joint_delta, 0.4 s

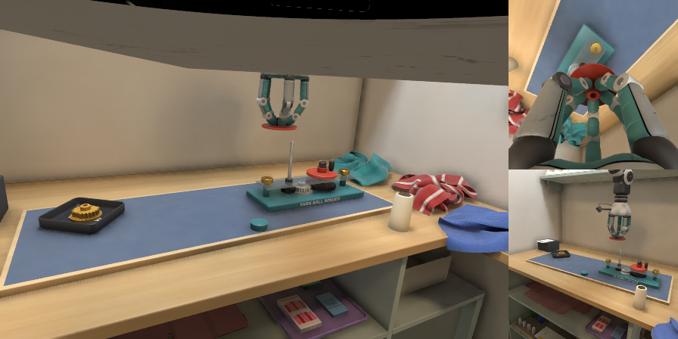R joints -6 48 81 0 50 0, 687 67 203, 0 0 -100, 100 9 0, 17, tips 0 -16 145, 16 -5 145, 10 14 146, -9 13 145, -16 -5 145. Torso joints 861. Camera -28 181 289, 96 -8 -27, -7 -100 5

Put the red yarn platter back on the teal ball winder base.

R528512509498481473485t500511493i484505491m489484489r508489492l516506490
